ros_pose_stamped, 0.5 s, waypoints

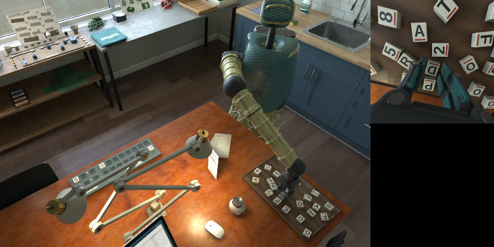R 730 297 47, 0 0 -100, 54 84 0, 36. Base. Camera 1584 134 1301, -64 -30 -71, -40 92 -3
pose: {position: {x: 0.7300, y: 0.2972, z: 0.0468}, orientation: {x: -0.280, y: -0.960, z: 0.001, w: 0.000}}
gripper: {position: 0.0365}
base: {forward: 0.0000, left: 0.0000, turn_left: 0.000}

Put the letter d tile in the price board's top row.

pose: {position: {x: 0.7296, y: 0.2969, z: 0.0349}, orientation: {x: -0.281, y: -0.960, z: 0.000, w: 0.000}}
